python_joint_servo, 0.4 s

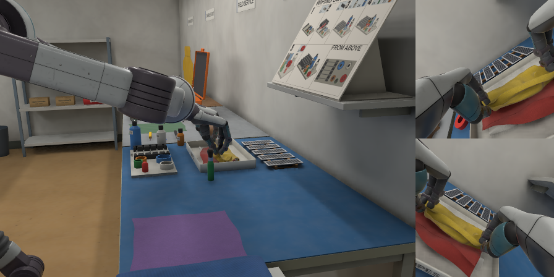R joints 96 6 -95 86 24 -76 89, 771 224 66, 18 1 -98, 98 4 18, 0, tips 18 48 153, 30 62 154, 6 64 155. L joints 69 65 -61 100 35 -44 52, 780 420 58, 18 1 -98, -98 -4 -18, 0, tips 23 -41 153, 30 -63 154, 6 -60 154. Torso joints 469. Base. Camera 512 -1118 455, 16 96 -25, 99 -17 -2
right.servo_j([1.671, 0.113, -1.660, 1.493, 0.415, -1.327, 1.553])
right.gripper.move(0.000)
right.move_thumb(0.018, 0.048, 0.153)
right.move_index(0.030, 0.062, 0.154)
right.move_middle(0.006, 0.064, 0.155)
left.servo_j([1.206, 1.137, -1.064, 1.737, 0.604, -0.766, 0.900])
left.gripper.move(0.000)
left.move_thumb(0.023, -0.041, 0.153)
left.move_index(0.030, -0.063, 0.154)
left.move_middle(0.006, -0.060, 0.154)
torso.move(0.469)
base.move(0.000, 0.000, 0.000)

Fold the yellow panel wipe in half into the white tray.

right.servo_j([1.650, 0.117, -1.699, 1.535, 0.339, -1.352, 1.616])
right.move_thumb(0.022, 0.056, 0.151)
right.move_index(0.030, 0.057, 0.153)
right.move_middle(0.006, 0.061, 0.153)
left.servo_j([1.140, 1.157, -1.044, 1.772, 0.493, -0.721, 0.990])
left.move_thumb(0.023, -0.048, 0.151)
left.move_index(0.029, -0.060, 0.152)
left.move_middle(0.006, -0.057, 0.153)
